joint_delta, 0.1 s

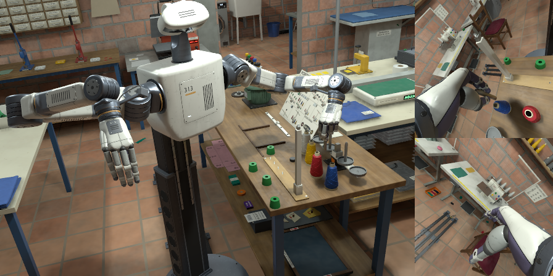R joints 65 110 -39 135 -91 78 -132, 359 -419 476, 0 0 -100, 96 -29 0, 96, tips 15 -12 123, 21 106 124, 4 106 125, -13 107 122, -28 104 102. L joints -21 61 29 106 100 -90 -70, 360 439 239, 0 0 -100, -28 96 0, 4, tips 14 -35 124, 24 -53 126, 7 -56 125, -10 -43 56, -22 -42 51. Torso joints 829. Base. Camera 1201 -780 976, -72 54 -44, 63 77 -10

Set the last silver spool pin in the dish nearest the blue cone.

R498496503499498504501500t500500500 L501499500499500501498496t501492497i498506497m500504498r500500500l500500500 B494503457
